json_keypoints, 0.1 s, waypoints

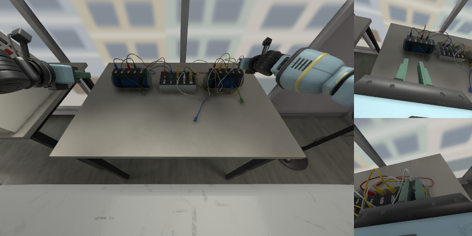R 803 -356 956, 87 0 -49, 0 -100 0, 12. L 566 345 1046, 81 -8 -58, -9 -100 0, 25. Base. Head 0 54. Camera 186 0 1303, 59 0 -81, 0 -100 0
{"right": {"points": [698.7, -355.8, 1014.5, 803.4, -340.0, 956.0, 803.5, -371.5, 956.1]}, "left": {"points": [469.4, 354.4, 1116.2, 564.3, 322.6, 1046.3, 568.5, 367.6, 1046.2]}, "base": [0.0, 0.0, 0.000], "head": [-0.001, 0.944]}

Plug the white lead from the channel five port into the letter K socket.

{"right": {"points": [698.7, -355.8, 1014.5, 803.5, -345.6, 956.1, 803.5, -366.0, 956.1]}, "left": {"points": [468.5, 354.2, 1115.6, 564.0, 322.7, 1046.3, 568.1, 367.7, 1046.4]}, "base": [0.2, 0.0, 0.000], "head": [-0.001, 0.935]}
